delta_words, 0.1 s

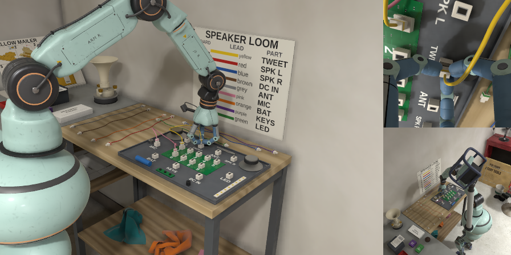R 48 579 1217, -11 99 6, 83 5 55, 8, tips 0 -15 132, 11 5 131, -7 4 130. Base. Camera 603, 1 39 92, 100 -2 0

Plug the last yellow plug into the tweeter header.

R right 1 down 7 near 1 tipaway 0 close 8t500513491i485486485m509495493 B500500500
